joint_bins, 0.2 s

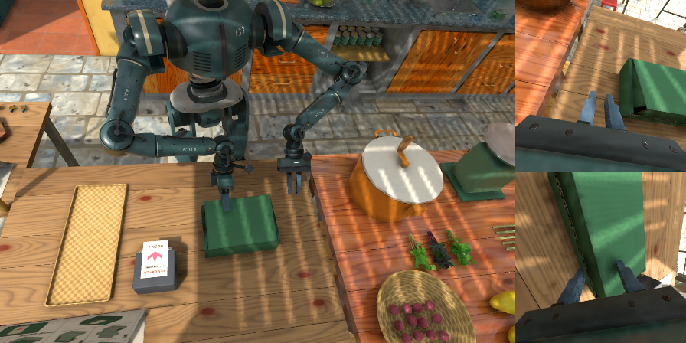R joints 69 29 -98 107 38 -82 9, 466 -95 107, 46 -10 -88, 86 -19 47, 57. L joints 67 48 -100 112 17 -52 79, 512 150 125, 69 -18 -70, -25 -97 1, 16. Torso joints 488. Base. Camera 934 -288 1023, -49 31 -81, 38 92 12

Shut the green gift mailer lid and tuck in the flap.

128 129 137 118 160 133 109 144 128 128 128 128 128 128 128 38 128 128 128 128
